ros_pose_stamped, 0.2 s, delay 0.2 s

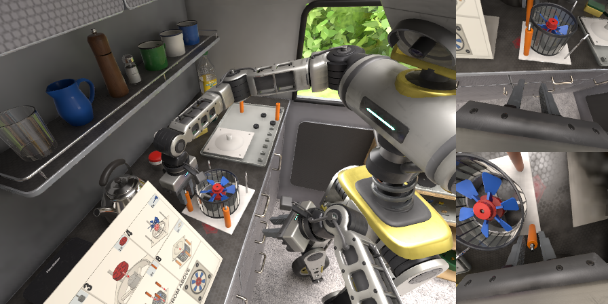R 519 -159 936, 0 0 -100, 59 81 0, 28. L 306 -3 930, 48 -51 -71, -73 -68 0, 30. Base. Camera 441 306 1491, -10 -74 -66, -98 20 -8
right_pose: {position: {x: 0.5191, y: -0.1586, z: 0.9364}, orientation: {x: 0.312, y: 0.950, z: -0.001, w: 0.001}}
right_gripper: {position: 0.0276}
left_pose: {position: {x: 0.3064, y: -0.0034, z: 0.9300}, orientation: {x: 0.848, y: -0.368, z: 0.351, w: 0.151}}
left_gripper: {position: 0.0305}
base: {forward: 0.0000, left: 0.0000, turn_left: 0.000}

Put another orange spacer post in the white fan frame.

right_pose: {position: {x: 0.5175, y: -0.1603, z: 0.9778}, orientation: {x: 0.312, y: 0.950, z: -0.001, w: 0.002}}
left_pose: {position: {x: 0.3065, y: -0.0032, z: 0.9300}, orientation: {x: 0.848, y: -0.368, z: 0.351, w: 0.151}}
base: {forward: 0.0001, left: 0.0001, turn_left: 0.000}
